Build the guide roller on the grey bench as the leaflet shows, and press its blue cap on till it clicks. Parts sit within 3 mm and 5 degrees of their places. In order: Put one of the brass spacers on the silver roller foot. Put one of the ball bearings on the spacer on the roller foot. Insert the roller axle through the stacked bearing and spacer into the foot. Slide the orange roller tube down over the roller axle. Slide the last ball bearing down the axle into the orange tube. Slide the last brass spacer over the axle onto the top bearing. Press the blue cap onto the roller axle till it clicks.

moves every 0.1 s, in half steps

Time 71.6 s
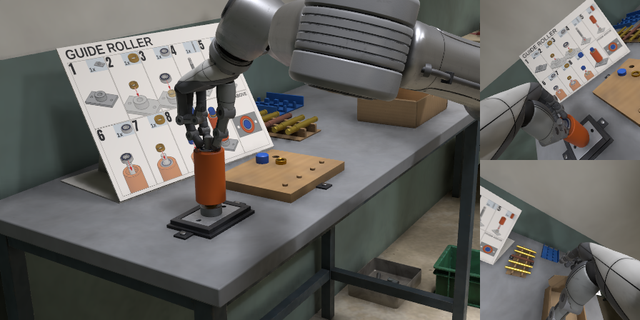C518 R572528626500600500444500583104t509490633i525612635m507613635r489613631e663508633 L484575514497600502571504430013t516464634i526434636m507435635r489457571e522521407

L502524499499500498500
hold
hold
L501516497t499504500i501498500m501493502
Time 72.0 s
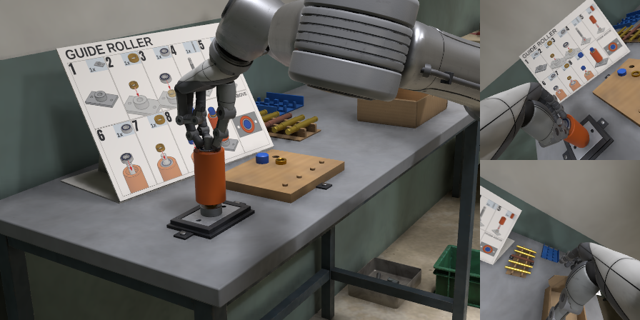C518 R572528626500600500444500583104t509490633i525612635m507613635r489613631e663508633 L484575514497600502571504430013t516464634i525434635m507435635r489457571e522521407

L501508497t499505501m501491503
L501502497t499506501i500498500m501491503
L502496499m500491503
L504490498t499505501
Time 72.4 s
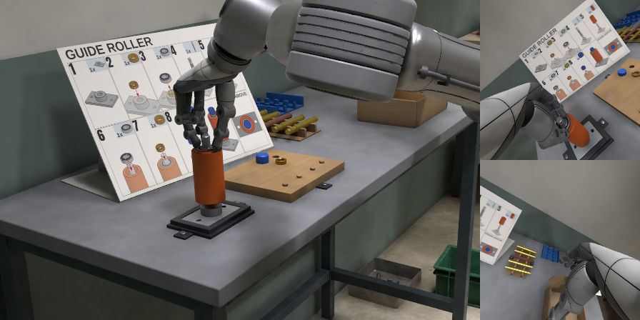C518 R572528626500600500444500583104t509490633i525612635m507613635r489613631e663508633 L483574514498600502571503430023t515469634i525432635m507428637r489457571e522521407

L504484498t500501500
L504474498t500498500m500502499
L502466499m500505498
L504466500m500505498
